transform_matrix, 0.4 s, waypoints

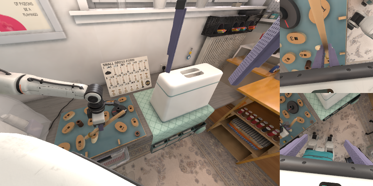R 370 -35 516, 0 0 -100, 0 -100 0, 128. L 296 321 118, -13 13 -98, -74 -67 1, 13. Base. Camera 146 29 632, 67 25 -70, 35 -94 0
right matrix: 1.000 0.001 -0.001 0.370 0.001 -1.000 0.001 -0.035 -0.001 -0.001 -1.000 0.516; gripper: 0.128
left matrix: 0.655 -0.744 -0.128 0.296 -0.733 -0.668 0.132 0.321 -0.183 0.007 -0.983 0.118; gripper: 0.013
base: 0.000 0.000 0.000

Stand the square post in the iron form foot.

right matrix: 1.000 0.001 0.000 0.370 0.001 -1.000 0.000 -0.036 0.000 0.000 -1.000 0.516
left matrix: 0.620 -0.751 0.229 0.404 -0.702 -0.661 -0.266 0.325 0.351 0.005 -0.936 0.177; gripper: 0.000
